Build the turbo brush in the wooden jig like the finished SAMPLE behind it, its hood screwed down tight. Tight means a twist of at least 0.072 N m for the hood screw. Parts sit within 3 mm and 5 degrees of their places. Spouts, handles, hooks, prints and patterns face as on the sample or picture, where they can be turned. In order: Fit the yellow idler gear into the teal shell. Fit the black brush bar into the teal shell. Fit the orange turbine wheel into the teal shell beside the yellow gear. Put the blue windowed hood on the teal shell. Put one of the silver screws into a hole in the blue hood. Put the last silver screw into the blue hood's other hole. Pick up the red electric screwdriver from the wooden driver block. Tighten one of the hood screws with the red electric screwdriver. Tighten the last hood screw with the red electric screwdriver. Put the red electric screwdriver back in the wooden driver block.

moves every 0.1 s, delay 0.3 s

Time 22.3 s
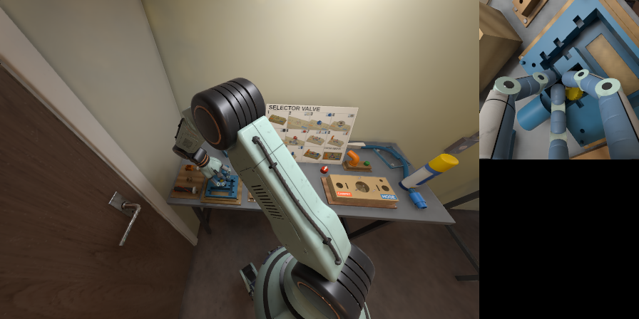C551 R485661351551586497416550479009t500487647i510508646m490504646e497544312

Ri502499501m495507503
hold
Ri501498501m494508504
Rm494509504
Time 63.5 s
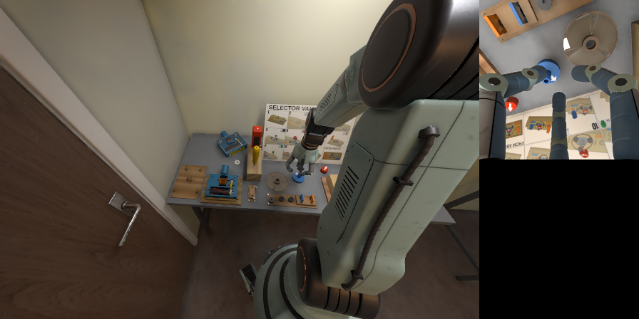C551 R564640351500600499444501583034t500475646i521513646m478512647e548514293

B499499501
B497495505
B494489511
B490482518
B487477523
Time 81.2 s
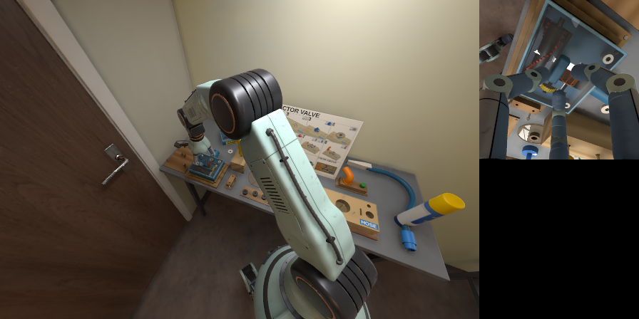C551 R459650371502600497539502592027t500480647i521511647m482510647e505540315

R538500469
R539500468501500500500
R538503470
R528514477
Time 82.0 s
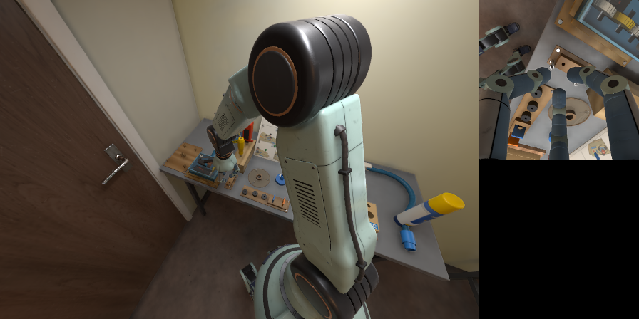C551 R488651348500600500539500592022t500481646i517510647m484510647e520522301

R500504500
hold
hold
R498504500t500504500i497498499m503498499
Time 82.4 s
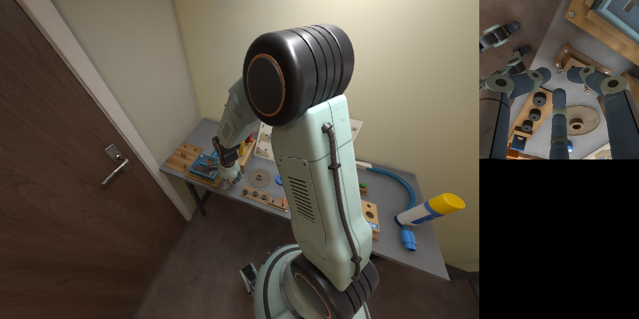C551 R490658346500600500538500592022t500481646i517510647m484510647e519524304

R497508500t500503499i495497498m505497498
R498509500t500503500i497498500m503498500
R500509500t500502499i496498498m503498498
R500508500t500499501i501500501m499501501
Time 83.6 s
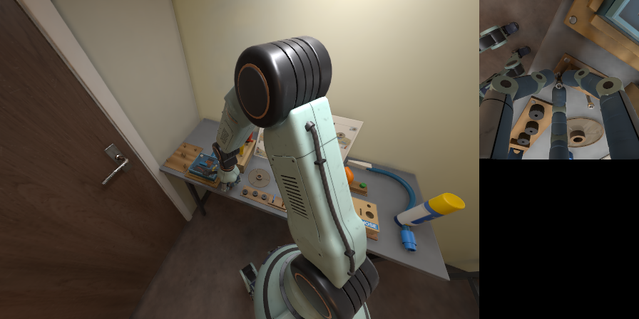C551 R489665346500600500539500592010t500486646i510506645m489506645e516528308

Rt500505496i493496496m508495495
Rt500506496i492495496m509495495
R501502499t500505497i493496496
Rt500503499i496498498m506497497
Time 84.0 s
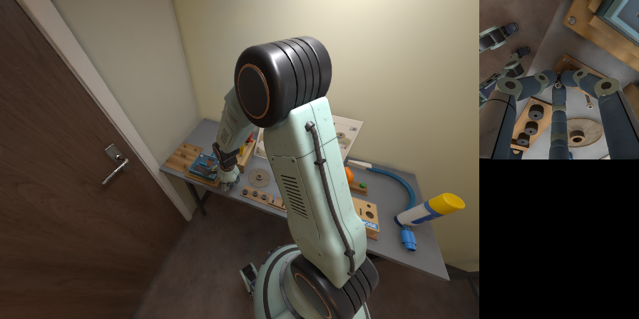C551 R489665346500600500539500592007t500488647i509506645m490506646e516528308

Rt500502500i497499499m505498498
R500499500t500503499i497498499m506497497
R500492500m505497498
R499482500t500502499i497498499m504498498
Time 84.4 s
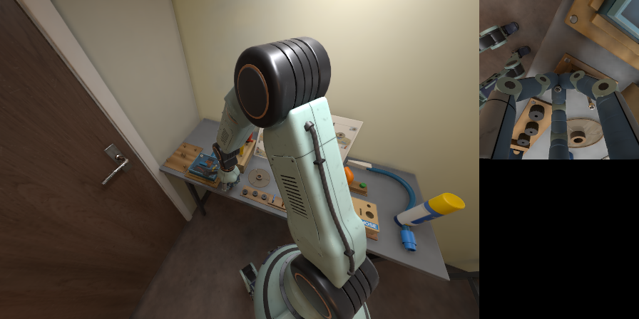C551 R490665346500600500539500592000t500491644i506503644m493504645e516528308

R498469501i497499499m503498498
R495461505500501500500i498499499
R486464516500502500500
R476473527500504500500m502498499
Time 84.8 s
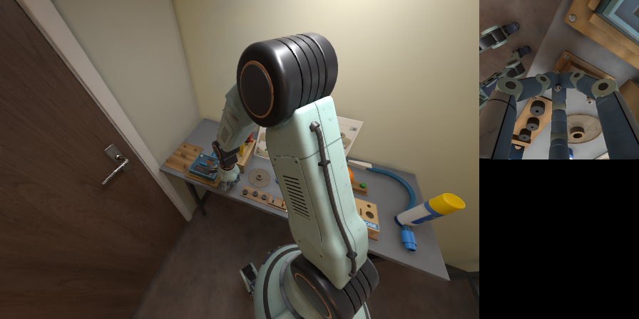C551 R489662346500600500539500592001t500490645i506503645m493504645e517526306

R469486534499505500500
R465496538500506500500t500501500m502499499
R465501538500506500500
R465500538500505500500t500501499
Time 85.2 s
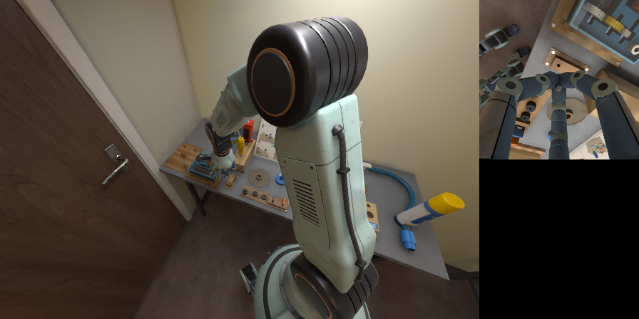C551 R483647352500600500542500591001t500490645i506504645m493504645e519523302

R465500538501505500500
R466501538501506500500i499499499
R467502536501506501500
R472503531501504501500
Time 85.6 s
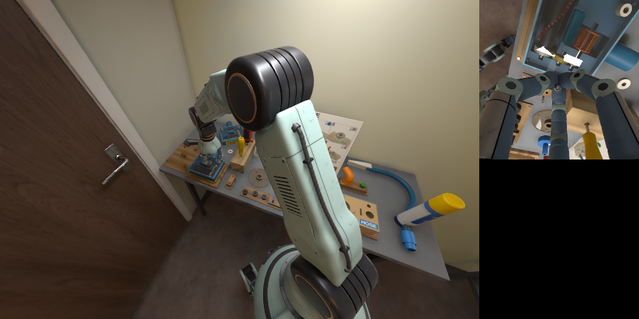C551 R468645369500600499549501587001t500490645i506504645m492504645e511533312

R482507520501502501500i498499499
R492511509m502498499
R498508502
R500503500500501500500
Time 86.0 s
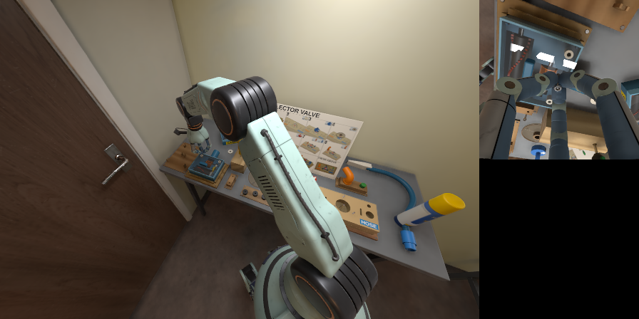C551 R455646384500600500556500583001t500490645i507503645m493504645e502548321

hold
hold
hold
R500505500
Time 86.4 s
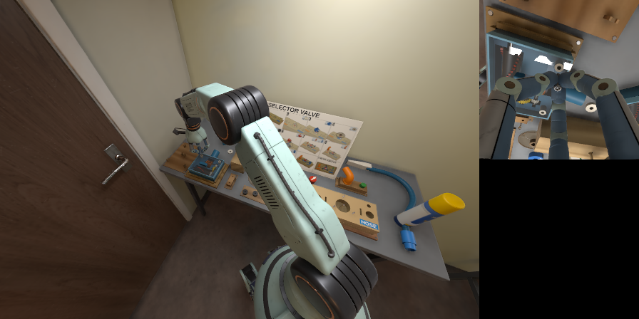C551 R452649386500600500557500582001t500490645i507503645m493504645e501552323

R501510501
R501511501
R500508501
R500507500
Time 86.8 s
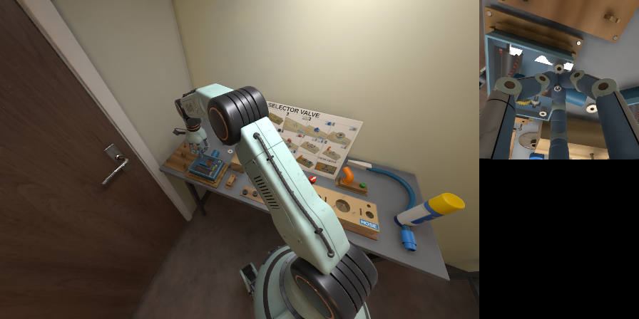C551 R452651386500600500557500582001t500490645i507503645m493504645e501552323

R500506499
R500504499
hold
hold
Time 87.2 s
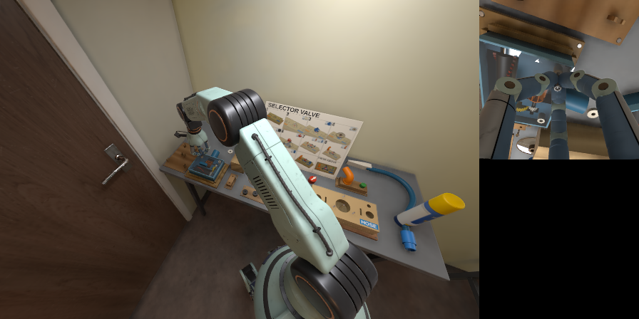C551 R453654387500600500557500582001t500490645i507503645m493504645e500554324

hold
Rt500501500i499499500m501499499
Rt500499500i499500500m501500500
Rt500498500i502501500m498501500
Rt500496500i504502500m496502500
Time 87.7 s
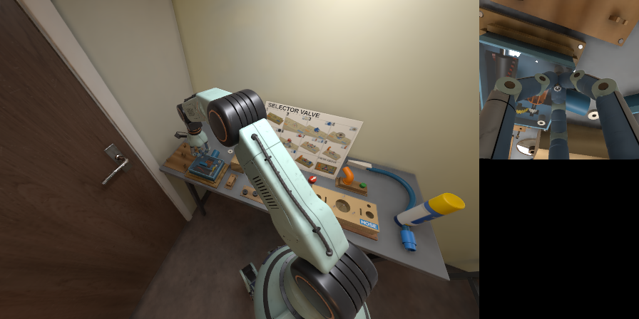C551 R452655386500600500557500582001t500490645i507503645m493504645e500555324

Rt500494500i507505500m492504500
Rt500495501i507505501m493504501
Rt500496501i506504501m495504501
Ri504502502
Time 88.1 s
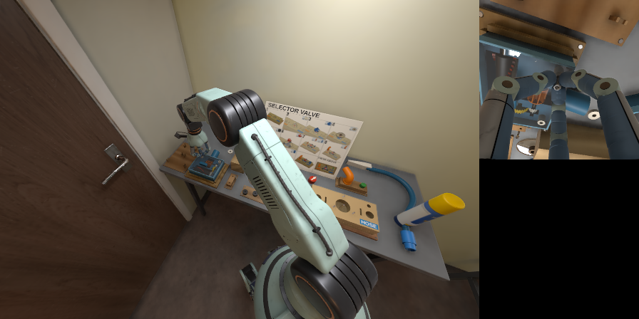C551 R452655386500600500557500582007t500487645i509505645m490505645e500555324

Ri502501501
R500499500
Rt500499500
hold
hold
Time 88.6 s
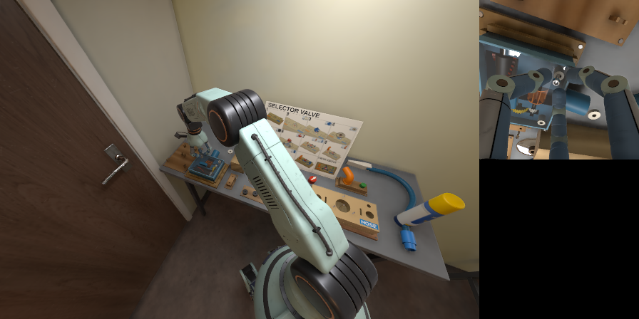C551 R452655386500600500557500582020t500482646i516509646m484509646e500555324

R500499503t500502499i497499499m502499499
R499499506t500505498i493496497m506496497
R497500504t500501500i499499500m501499500
R495500500t500502499i496498498m504498498
R495499496t500497502i503502502m497502502
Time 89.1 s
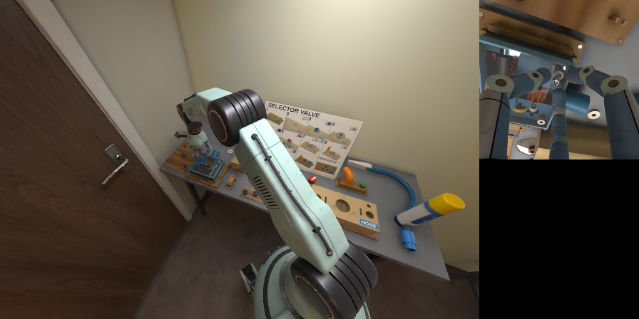C551 R452655387500600500557500582021t500481646i516509646m484509646e500555324

R496500495t500501500i498499500m501499500
R499500494t500503499i496497498m503498499
R501500494t500499501i501501501m498501501
R503499495t500499501i504502501
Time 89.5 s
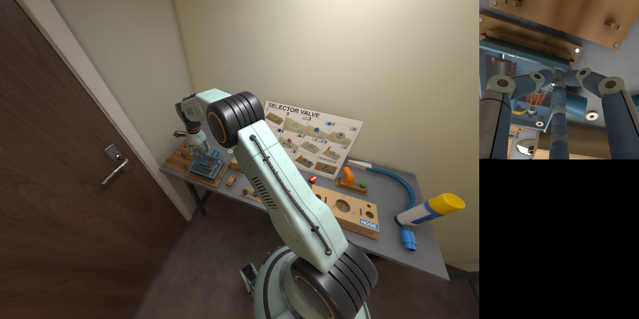C551 R451655387500600500557500582013t500484645i512507645m488507645e499556324

R505500496m497502502
R506500499
R506500501
R505500503
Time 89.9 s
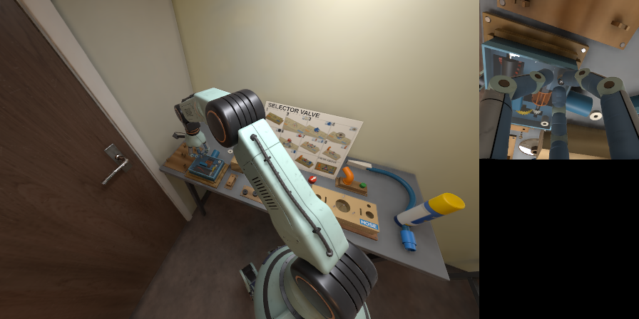C551 R451654385500600500557500582015t500483646i512507646m487508646e499554323

R504500505
R501500507
R499500507
R497500505
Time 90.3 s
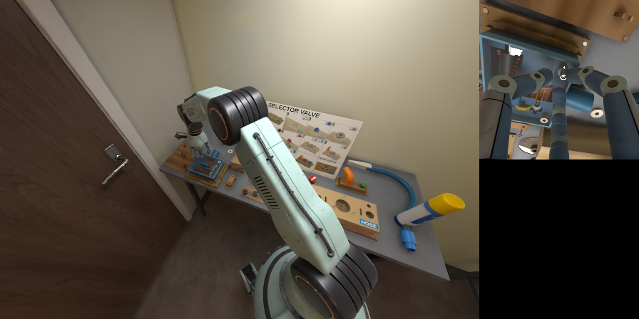C551 R453654385500600500557500582018t500483646i515509646m485509647e501553323

R495500503t500498500i501501500m498501500
R496501498t500498500
R498500494t500498500
hold
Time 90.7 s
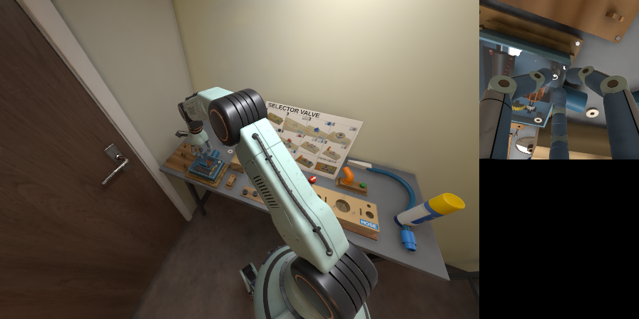C551 R453654388500600500557500582019t500483647i515509646m485509647e500555324

R500500498
hold
hold
R500492500
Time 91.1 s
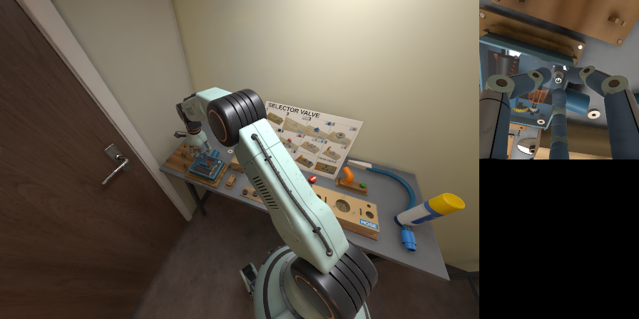C551 R452654386500600500557500582022t500481647i516509646m483510647e500554324

R502485499
R509484494500499500500
R519488488500498500500
R529493482500497500500
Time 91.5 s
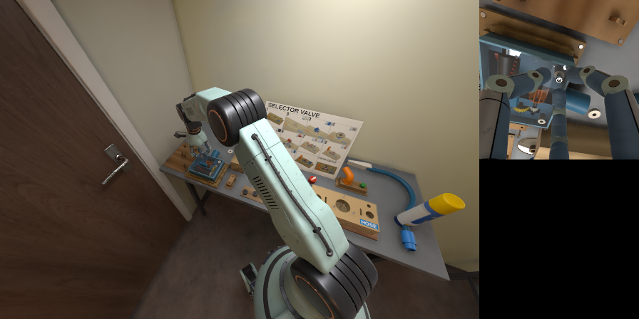C551 R452653386500600500557500582022t500481647i516510646m483510647e500554323

R538498477500497500500
R541500474500497500500
R542499473500496500500
R542499473499496499500
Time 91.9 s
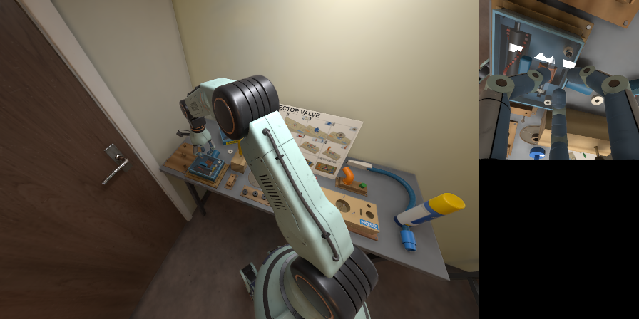C551 R460648381500600500555500584022t500481647i516510646m483510647e505544319

R543500473499496499500
R543501474500496499500
R541503474500497499500
R531513480499498500500
